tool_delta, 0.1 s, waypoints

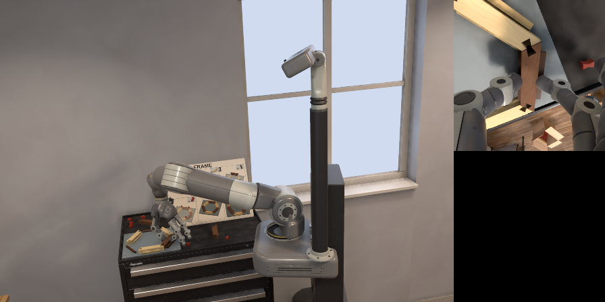R -337 964 1796, 3 100 -2, 94 -3 -33, 18, tips 0 -22 176, 30 94 177, 0 19 177, -30 95 176. Base. Camera 1007, -2 30 95, 100 7 0

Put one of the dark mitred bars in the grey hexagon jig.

R500500502500500500504t500498500i500500500m500503500r500500500
